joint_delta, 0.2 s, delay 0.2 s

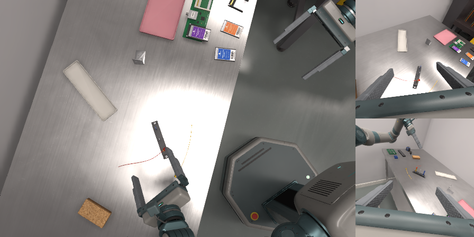R joints 65 31 -21 111 -70 89 -22, 527 -77 303, -4 89 -46, 99 9 10, 128. L joints 30 77 16 132 -95 93 52, 499 451 262, 72 -12 -68, 9 -96 26, 128. Torso joints 602. Camera 493 364 1098, 10 -7 -99, -57 -82 0

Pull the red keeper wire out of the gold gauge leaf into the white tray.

R498500500501500499499500 L653492308486513523584500 T501
